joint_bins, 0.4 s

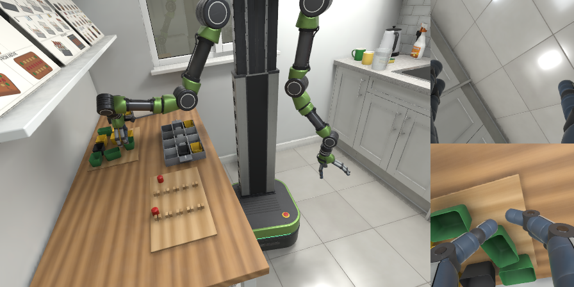R joints 75 22 82 -43 -111 -86, 143 -722 970, -2 -1 -100, 100 -3 -2, 22, tips 0 -14 146, 12 12 146, -12 37 147. L joints 54 -14 56 0 -52 1, 196 382 596, 29 41 -87, -50 -71 -50, 126, tips 0 75 145, 12 -74 147, -12 -74 147. Torso joints 736. Base. Camera 1204 -315 1539, -85 3 -53, 10 99 -10

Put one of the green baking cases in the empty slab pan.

149 174 42 145 135 177 45 128 128 128 128 128 128 128 128 128 128 128 128 128 128 128 255 128 128 128 128 128 128 128 128 128 128 128 128 128
